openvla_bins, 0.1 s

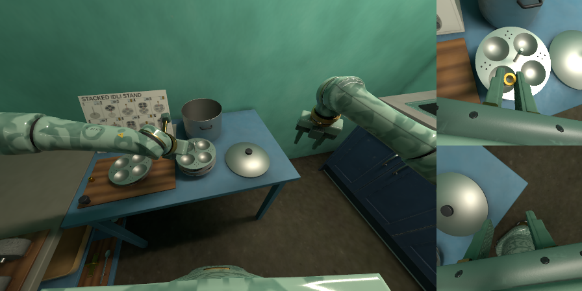R 318 -10 529, 10 57 82, 88 33 -34, 50. L -139 6 575, 15 6 99, 97 18 -16, 16. Base. Head -2 47. Camera 623, 0 -68 -73

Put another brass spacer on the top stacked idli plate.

128 128 128 128 128 128 115 132 122 133 128 129 129 0 128 128 128 128 128
